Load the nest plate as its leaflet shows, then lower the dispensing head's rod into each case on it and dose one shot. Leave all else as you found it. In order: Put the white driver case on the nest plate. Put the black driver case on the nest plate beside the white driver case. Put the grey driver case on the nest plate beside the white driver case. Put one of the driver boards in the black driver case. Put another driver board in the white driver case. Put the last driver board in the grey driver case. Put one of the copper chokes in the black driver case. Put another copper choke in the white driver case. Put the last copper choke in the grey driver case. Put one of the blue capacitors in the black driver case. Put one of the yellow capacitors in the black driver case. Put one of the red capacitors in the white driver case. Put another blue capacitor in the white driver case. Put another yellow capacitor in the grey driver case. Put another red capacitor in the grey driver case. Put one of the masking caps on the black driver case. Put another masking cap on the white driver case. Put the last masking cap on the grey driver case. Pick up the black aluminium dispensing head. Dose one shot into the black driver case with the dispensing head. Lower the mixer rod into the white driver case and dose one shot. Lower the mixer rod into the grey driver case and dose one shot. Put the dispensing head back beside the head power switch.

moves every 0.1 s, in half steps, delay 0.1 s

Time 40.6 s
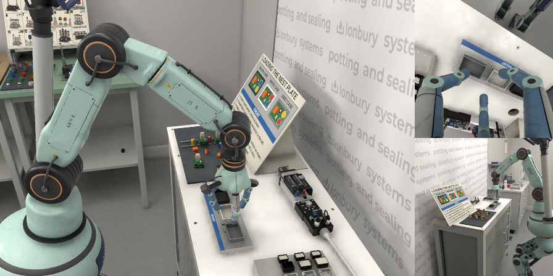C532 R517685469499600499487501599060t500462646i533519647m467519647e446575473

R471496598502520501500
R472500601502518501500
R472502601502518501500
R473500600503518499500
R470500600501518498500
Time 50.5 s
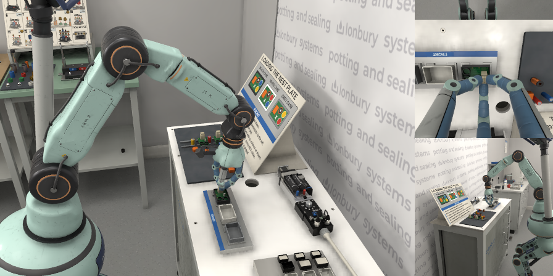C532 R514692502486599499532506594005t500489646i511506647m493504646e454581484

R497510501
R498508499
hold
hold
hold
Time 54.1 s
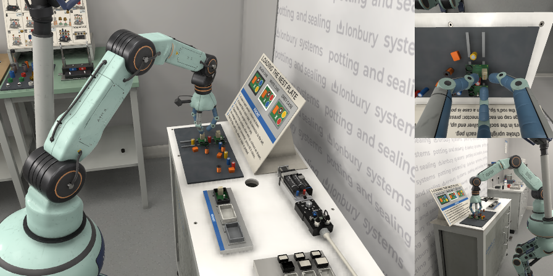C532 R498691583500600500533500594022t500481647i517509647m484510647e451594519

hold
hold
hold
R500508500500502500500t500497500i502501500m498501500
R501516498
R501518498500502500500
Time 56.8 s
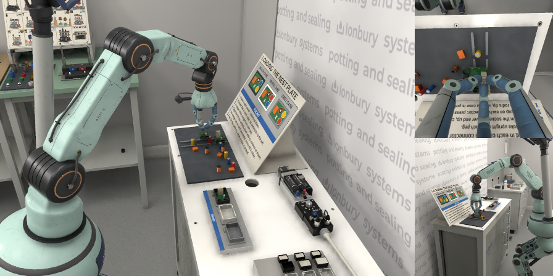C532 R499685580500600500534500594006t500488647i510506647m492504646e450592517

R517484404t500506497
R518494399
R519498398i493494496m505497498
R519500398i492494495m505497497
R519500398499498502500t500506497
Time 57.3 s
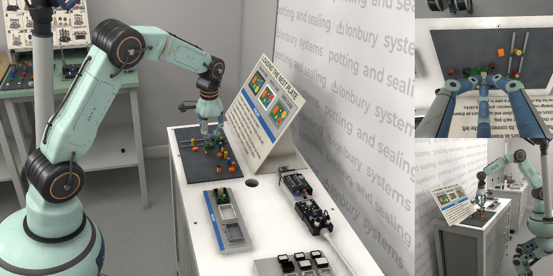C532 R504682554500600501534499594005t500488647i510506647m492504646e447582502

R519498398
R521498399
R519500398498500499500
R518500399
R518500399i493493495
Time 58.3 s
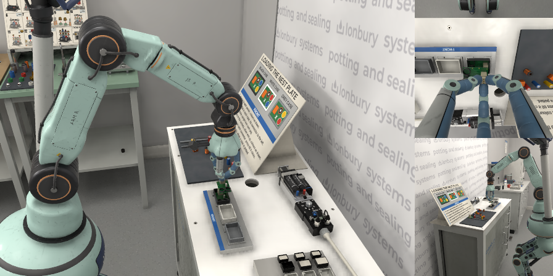C532 R514682498500600501532499595005t500488647i510506647m492504646e443574481

R515516422
R510522444
R506528473
R503524492
R500512500
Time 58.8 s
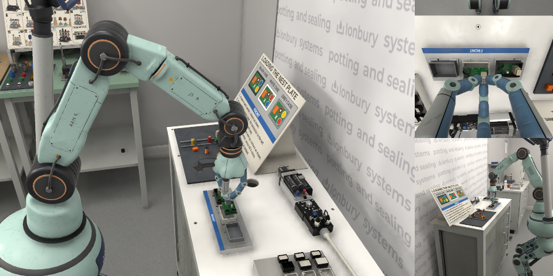C532 R517688483500600500532500595005t500488647i510506647m492504646e446575477

Rt500507497i493493496m504498498
hold
R500500500
hold
hold
hold
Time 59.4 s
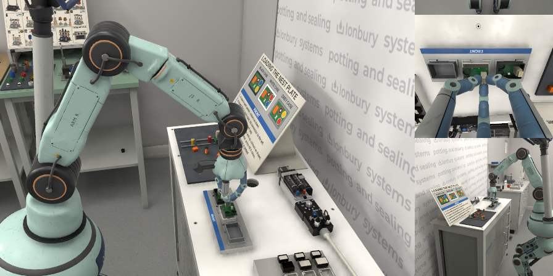C532 R517689483500600500532500595005t500488647i510506647m492504646e447576477

R500500500501498506500
R501498498503496514500
R503498499506496520500
R501498498507496522500
R501498498506494520500
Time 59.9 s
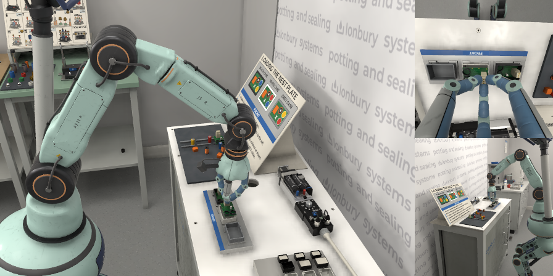C532 R517688483489599503530501595005t500488647i510506647m492504646e451578477

R501498498506494520500
R501500498505496518500
R501504498
R498506499
R498506499
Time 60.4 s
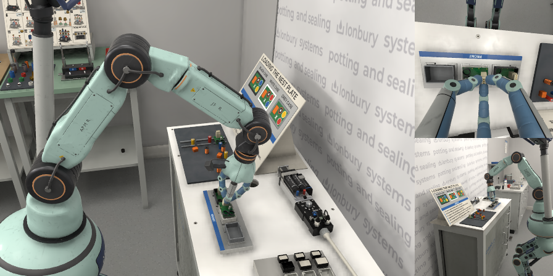C532 R517688483476597506526501596005t500488647i510506647m492504646e458583476

R501506498i493492496m503499499
R504504498
R507502497
R508500495
R507502497497500501500
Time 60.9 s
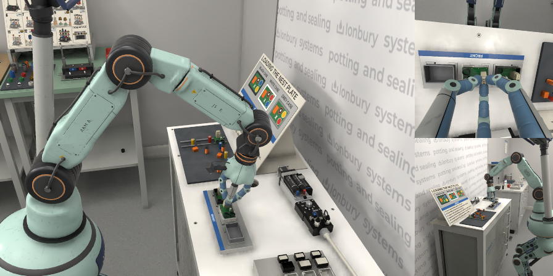C532 R518689482476597506526501596006t500488647i510506647m492505646e459583476

R502502501494500498500
R499504504489498498500
R498504506488498497500i493493496m503498499
R501504506488502497500
R502504504489508498500
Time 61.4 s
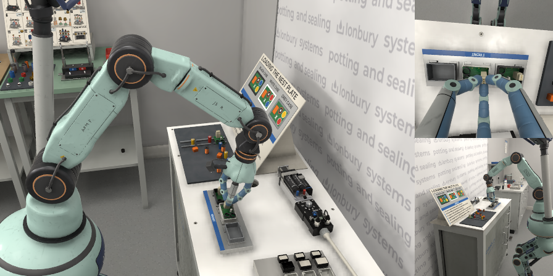C532 R518690483477597498526508596006t500488647i510506648m492505647e459584477

R501504503494508494500t500506497
R494502501501504484500
R489502498504500479500
R489502498505500477500
R493502500504500483500
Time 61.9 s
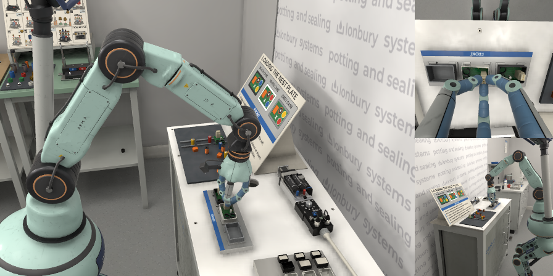C532 R517691483489599498531506595005t500488647i510506648m492504647e454580478

R496506499501500491500
R497510501
R500510500
R498508499
R498508499
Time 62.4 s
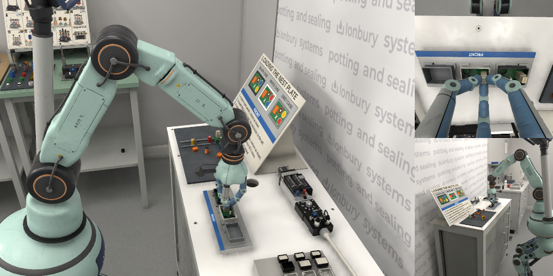C532 R517693483495600499531503595006t500488647i510506648m492504647e451578478

R497508501
hold
R500502500
Rt501507497i493492495m504498498
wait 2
R500500500
R500494500
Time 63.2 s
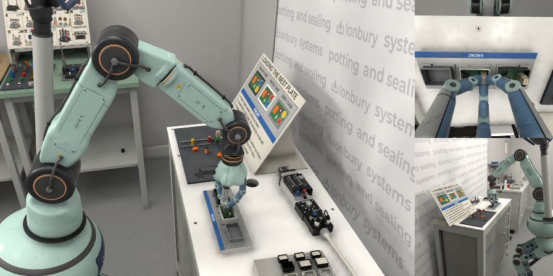C532 R517694483495600499531503595005t500488647i510506647m492504647e451578478

R500490500
R500488500
R500490500
R500490500
R500488500
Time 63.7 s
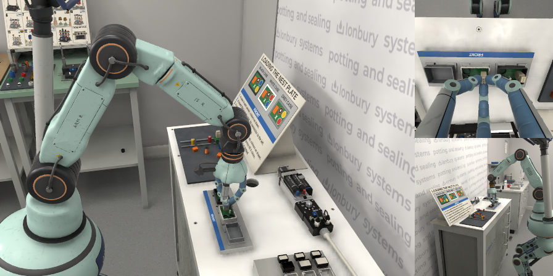C532 R516691483495600499531503595005t500488647i510506647m492504647e450578477

R500488500
R500490500503498502500
R501490498508496505500
R499490497510494507500
R499492497512492508500
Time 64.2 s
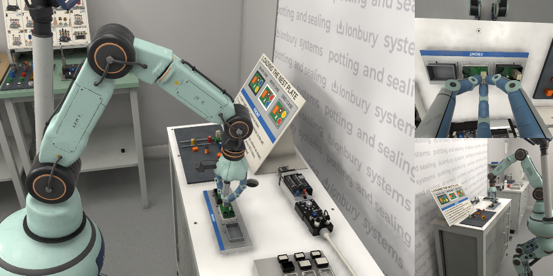C532 R516688483493600502529500596005t500488647i510506647m492504647e449577477

R501494498508494505500
R501500498505498503500
R500506500
R500508500500500500500
R501506498
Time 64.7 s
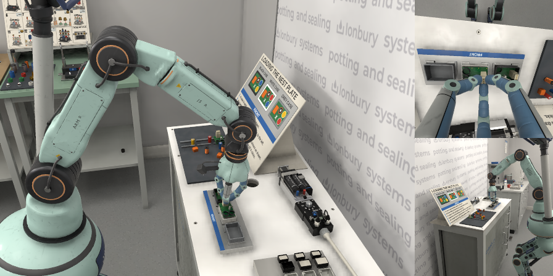C532 R516688483489599507526496596005t500488647i510506647m492504647e451578476

R504504498
R507502497
R507500497
R506500499498500499500
R502502501492498497500
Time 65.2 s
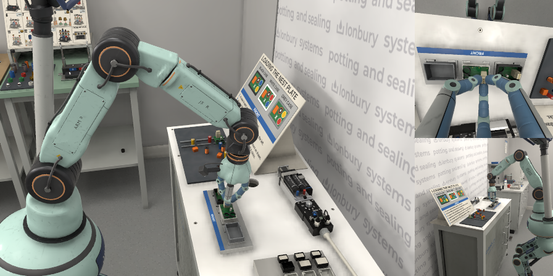C532 R518689482489599507526496597005t500488647i510506647m492504647e452579476

R501504503489498498500
R499504504489500498500
R501504506489502498500
R501504506489508498500
R499504504493508493500
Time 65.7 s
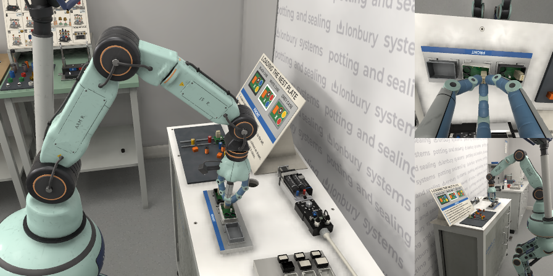C532 R518690483491600498527504596005t500488647i510506647m492504647e452579477

R494504501500504486500
R489502498504500479500
R489502498505500477500
R492504497505500482500
R496508499
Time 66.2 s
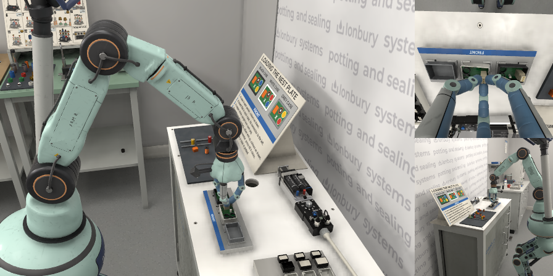C532 R516691483507600499530499595005t500488647i510506647m492504647e445575477

R497508501
R499510502
R498510499
R498508499
R500506500
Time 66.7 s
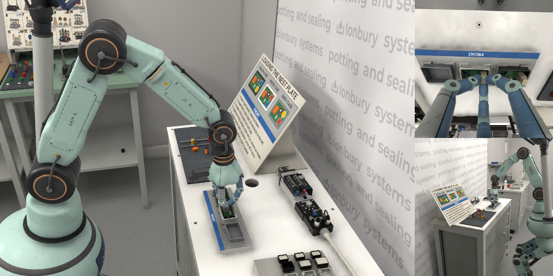C532 R516693483509600500530498595005t500488647i510506647m492504647e445575477

R499504502
hold
hold
Rt500505497i495495496m502498498
Rt500502499i498498499m501499499
